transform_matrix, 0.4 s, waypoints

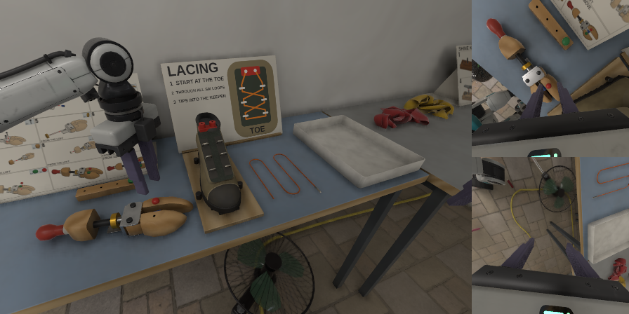R 387 -353 144, 32 -10 -94, 95 3 32, 84. L 503 234 98, 0 -1 -100, 98 -18 0, 36. Base. Head 4 36. Camera 157 6 426, 81 6 -58, 8 -100 0
right matrix: 0.005 0.946 0.324 0.387 0.994 0.031 -0.105 -0.353 -0.109 0.322 -0.940 0.144; gripper: 0.084
left matrix: 0.181 0.983 -0.001 0.503 0.983 -0.181 -0.005 0.234 -0.006 0.000 -1.000 0.098; gripper: 0.036
base: 0.000 0.000 0.000
head: 0.076 0.620

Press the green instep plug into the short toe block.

right matrix: 0.003 0.946 0.323 0.388 0.994 0.032 -0.103 -0.352 -0.108 0.321 -0.941 0.145
left matrix: -0.122 0.993 -0.002 0.566 0.993 0.122 -0.001 0.307 -0.001 -0.002 -1.000 0.109
